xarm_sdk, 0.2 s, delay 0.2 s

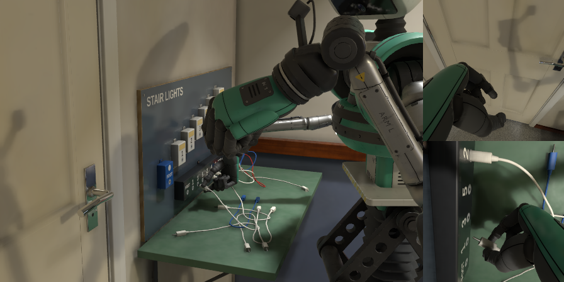R 436 -398 882, 70 52 -49, -28 -44 -85, 2, tips 16 35 124, 16 59 125, 6 45 65, -10 42 57, -22 41 52. L 338 422 1219, 15 -56 -81, -96 -27 1, 14, tips 15 -26 124, 15 -67 125, 6 -43 74, -10 -41 66, -21 -39 60. Base. Camera 316 1119 1389, 7 -97 -23, -100 -7 1
right.set_servo_cartesian([435.6, -398.2, 881.6, -119.9, -9.5, -48.2])
right.set_gripper_position(15)
right.move_thumb(15.7, 35.1, 124.3)
right.move_index(16.1, 59.0, 125.3)
right.move_middle(6.0, 44.6, 65.0)
right.move_ring(-9.7, 42.2, 57.4)
right.move_little(-21.9, 41.4, 52.1)
left.set_servo_cartesian([337.7, 422.3, 1218.6, 179.4, -35.7, -73.9])
left.set_gripper_position(126)
left.move_thumb(14.7, -26.1, 124.2)
left.move_index(15.0, -67.2, 125.4)
left.move_middle(6.0, -43.4, 74.4)
left.move_ring(-9.6, -40.5, 66.2)
left.move_little(-21.4, -39.1, 59.7)
base.move(0.0, 0.0, 0.0)

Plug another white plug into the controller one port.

right.set_servo_cartesian([438.4, -395.5, 879.1, -118.0, -12.2, -43.4])
right.set_gripper_position(0)
right.move_thumb(16.5, 40.4, 122.9)
right.move_index(17.0, 52.6, 123.4)
right.move_middle(5.9, 44.6, 65.2)
right.move_ring(-9.8, 42.2, 57.4)
right.move_little(-21.6, 41.5, 52.2)
left.set_servo_cartesian([337.7, 422.4, 1218.6, 179.4, -35.7, -73.9])
left.set_gripper_position(128)
left.move_thumb(14.4, -26.7, 124.5)
left.move_index(14.7, -67.7, 125.5)
left.move_middle(5.8, -43.4, 74.4)
left.move_ring(-9.7, -40.8, 66.3)
left.move_little(-21.1, -39.1, 59.0)
base.move(-0.1, 0.0, 0.0)
